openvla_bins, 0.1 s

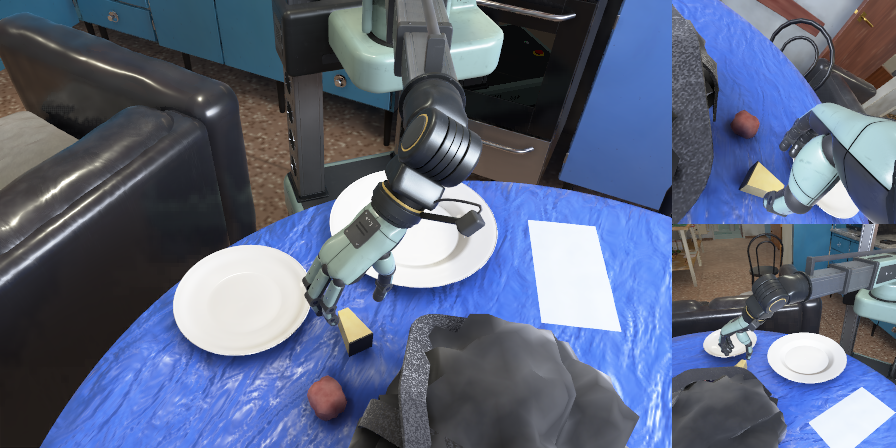R 25 103 732, 0 70 71, -89 33 -32, 54, tips 15 12 124, 21 81 125, 4 81 125, -12 82 122. Camera 677, 0 -70 -71

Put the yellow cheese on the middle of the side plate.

128 128 129 128 128 128 144 128 128 128 128 128 128 128 128 128 128 128 128
